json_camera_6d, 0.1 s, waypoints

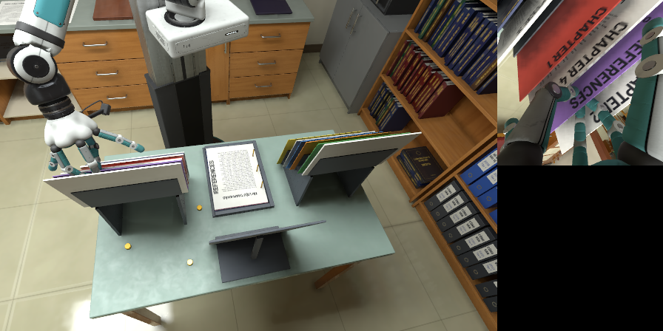R -376 12 667, 17 82 55, 12 53 -84, 18, tips 0 -17 146, 112 -36 129, 10 13 147, -10 14 147, -113 -37 129. Base. Camera 978, 8 -57 -82
{"arm": {"position": [-0.376, 0.012, 0.667], "rotation": [0.979, -0.206, 0.009, 0.120, 0.533, -0.837], "gripper": 0.018, "thumb": [0.000, -0.017, 0.146], "index": [0.112, -0.036, 0.129], "middle": [0.010, 0.013, 0.147], "ring": [-0.010, 0.014, 0.147], "little": [-0.113, -0.037, 0.129]}, "base": [0.000, 0.000, 0.000]}

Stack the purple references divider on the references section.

{"arm": {"position": [-0.376, 0.013, 0.667], "rotation": [0.979, -0.204, -0.005, 0.107, 0.535, -0.838], "gripper": 0.007, "thumb": [0.000, -0.012, 0.146], "index": [0.112, -0.036, 0.130], "middle": [0.007, 0.008, 0.147], "ring": [-0.006, 0.009, 0.147], "little": [-0.113, -0.037, 0.130]}, "base": [0.000, -0.001, 0.001]}
